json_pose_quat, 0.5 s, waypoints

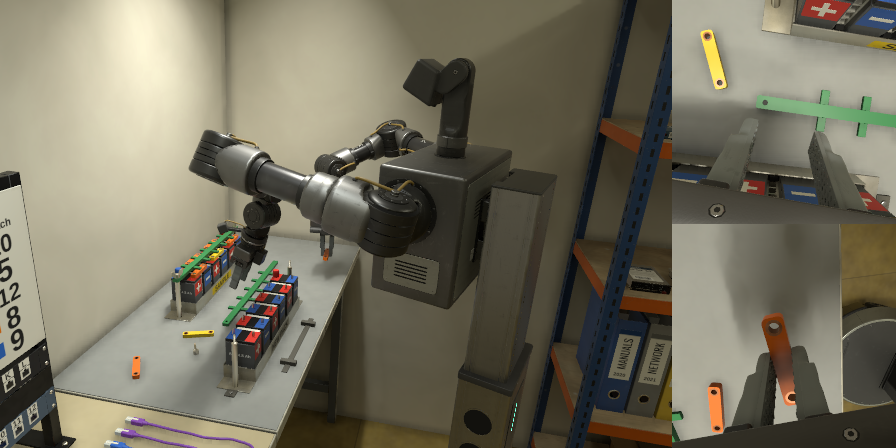R 521 -284 87, 0 -1 -100, -90 -43 0, 15. L 556 111 129, 32 9 -94, 26 -97 0, 44. Base. Camera -294 1071 749, 47 -82 -33, -86 -52 5
{"right": {"position": [0.521, -0.284, 0.087], "rotation": [0.003, 0.844, -0.536, 0.004], "gripper": 0.015}, "left": {"position": [0.556, 0.111, 0.129], "rotation": [0.023, -0.977, -0.130, -0.165], "gripper": 0.044}, "base": [0.000, 0.000, 0.000]}

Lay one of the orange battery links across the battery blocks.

{"right": {"position": [0.481, -0.085, 0.144], "rotation": [-0.002, 0.824, -0.567, 0.001], "gripper": 0.010}, "left": {"position": [0.594, 0.227, 0.059], "rotation": [-0.001, -0.936, -0.351, -0.003]}}
